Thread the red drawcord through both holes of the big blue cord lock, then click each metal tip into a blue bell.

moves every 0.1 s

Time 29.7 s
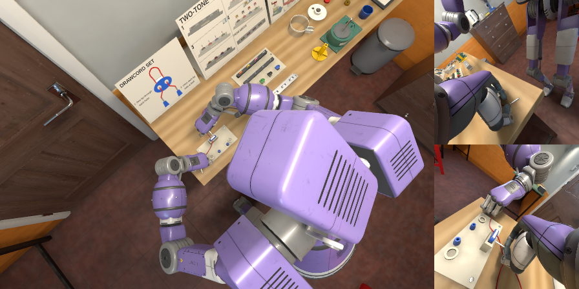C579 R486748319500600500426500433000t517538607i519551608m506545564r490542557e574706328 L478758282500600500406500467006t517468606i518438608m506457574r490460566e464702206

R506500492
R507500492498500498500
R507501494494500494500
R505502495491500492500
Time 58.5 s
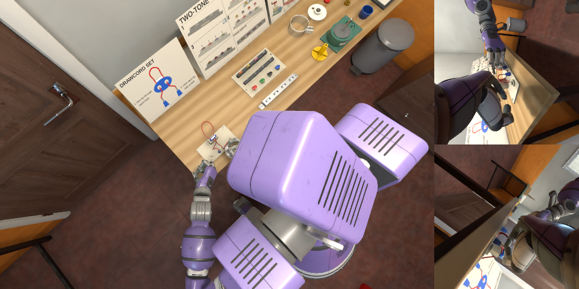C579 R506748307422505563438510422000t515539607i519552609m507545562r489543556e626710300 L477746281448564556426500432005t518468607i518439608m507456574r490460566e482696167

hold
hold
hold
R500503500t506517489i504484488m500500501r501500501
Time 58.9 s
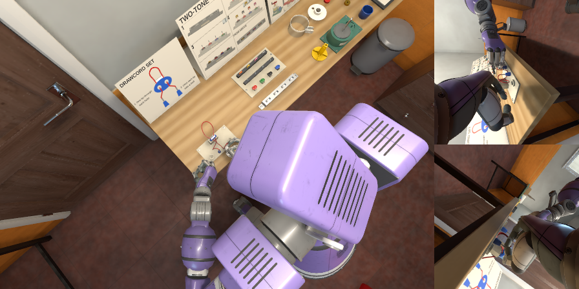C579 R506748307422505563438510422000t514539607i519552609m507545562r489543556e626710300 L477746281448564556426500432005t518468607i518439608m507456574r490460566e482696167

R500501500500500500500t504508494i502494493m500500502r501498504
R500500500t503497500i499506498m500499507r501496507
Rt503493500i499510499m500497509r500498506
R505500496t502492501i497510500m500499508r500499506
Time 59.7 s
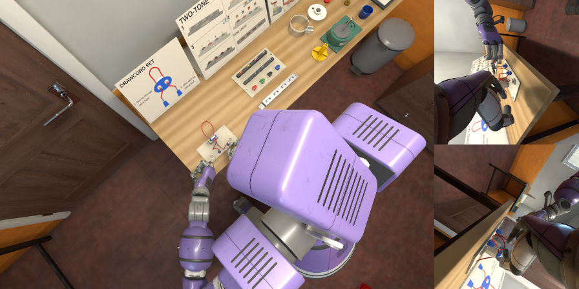C579 R511745304425516564437508423006t518532607i518562608m507543574r490540566e632708291 L475745280449566555426500432008t518469607i518437608m507456574r490460566e479694167

R515487506487504489500i500502500 L491492494498500498500t500503500i500498500
R516488514487504489500t500496500i500504500 L490491495497500498500t499505500i499495500
R517489520487504489500t500497500i500503500 L490492495497500498500t500502500i500498500
R517490527487505488500t499494500i499506500 L491493496498500498500t499505500i499495500
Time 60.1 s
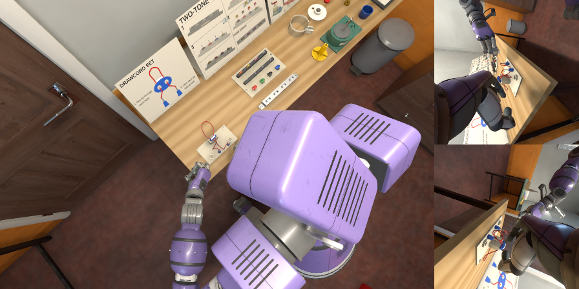C579 R517741308432537563434504425011t518528607i518566608m507543575r490540566e635706277 L471742278451569553426500432014t517474607i517433608m507456574r490460566e473687166

R517491531487505488500t499498500i499502500 L491493496498500498500t500502500i500498500
R516492536486504488500t499494501i499506500 L491493495498500498500t499506500i499494500
R516493539486504489500t500497500i500502500 L492493495498500497500t500502500i500498500
R514494539487505489500t499493500i499507500 L493494497498500497500t499506500i499494500
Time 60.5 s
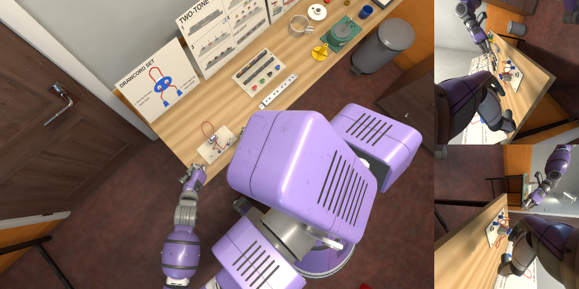C579 R525738323445563555429501429020t517522607i517572608m507543575r490540566e633708283 L467738276453572551426500432022t517479607i517427608m507456574r490460566e468681166

R513495536488505489500 L494495497498500498500
R508497522492503493500 L496497498498500499500
L499499499
R500500500
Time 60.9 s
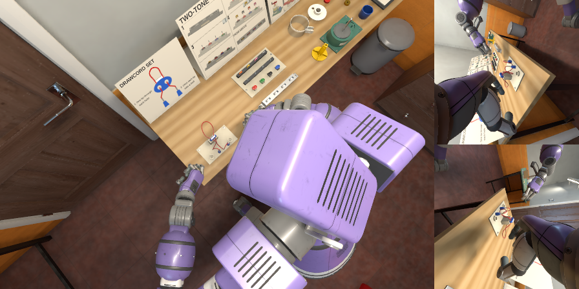C579 R530737333455574549426500433028t516517607i516577608m507543575r490540566e631709292 L466737275455575549426500432028t516483607i516423608m507456574r490460566e465677166

hold
hold
hold
hold
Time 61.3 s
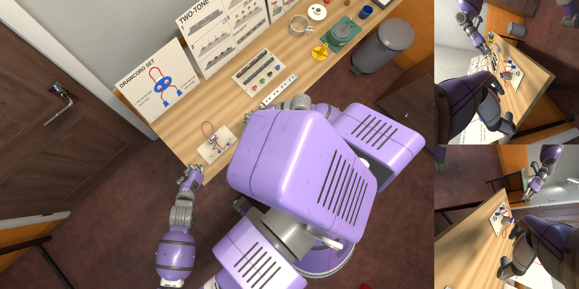C579 R529737333455574549426500433028t516517607i516577608m507543575r490540566e631709292 L466737275455575549426500432028t516483607i516423608m507456574r490460566e465677166

hold
hold
hold
hold
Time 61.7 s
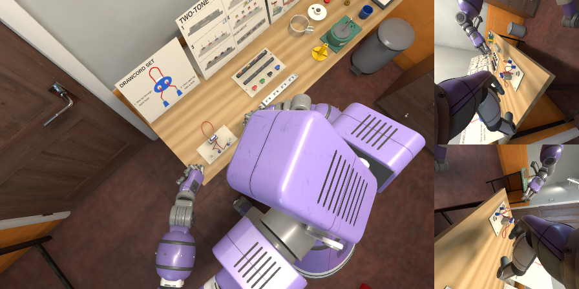C579 R529737333455574550426500433028t516517607i516577608m507543575r490540566e631709292 L466737275455575549426500432028t516483607i516423608m507456574r490460566e465677166

done
